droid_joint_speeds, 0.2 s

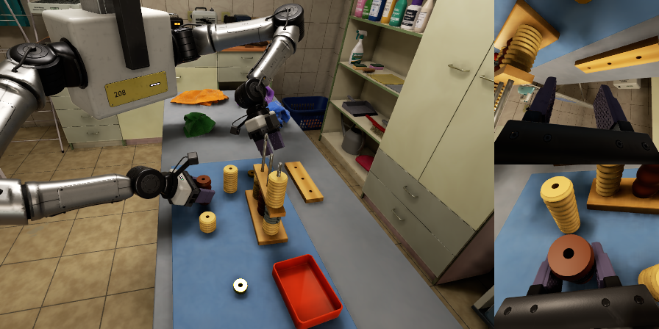R joints 68 48 -99 122 -140 18 26, 437 -50 48, 30 81 -50, 94 -34 0, 41. L joints 111 39 -126 126 47 -60 -73, 511 159 129, 61 -6 -79, -2 100 -9, 54. Torso joints 409. Camera 878 -426 553, -50 64 -58, 76 65 5

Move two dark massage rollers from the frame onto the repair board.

[0.00, 0.00, 0.00, 0.00, 0.00, 0.00, 0.00, 0.66, -0.17, 0.10, 0.09, 0.07, -0.42, 0.27, -0.44, 0.42, 0.001]
